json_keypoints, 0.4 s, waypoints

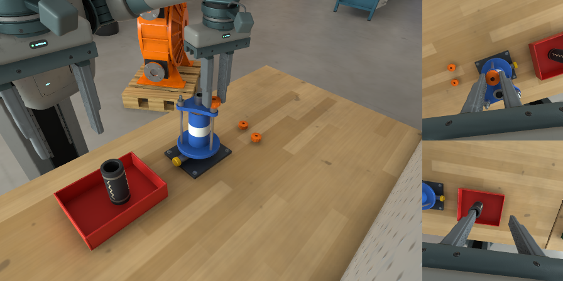R 481 -279 265, 0 0 -100, -33 -94 0, 74. L 600 6 211, 0 0 -100, -52 -86 0, 29. Camera 797 -474 541, -28 69 -66, 91 42 5
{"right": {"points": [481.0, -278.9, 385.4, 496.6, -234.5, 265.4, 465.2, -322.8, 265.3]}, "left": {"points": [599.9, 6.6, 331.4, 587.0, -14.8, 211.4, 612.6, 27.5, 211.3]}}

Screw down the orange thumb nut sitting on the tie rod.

{"right": {"points": [481.2, -278.6, 385.3, 496.7, -234.5, 265.3, 465.4, -322.8, 265.3]}, "left": {"points": [600.3, 6.6, 332.5, 583.4, -21.0, 212.5, 616.9, 34.0, 212.4]}}
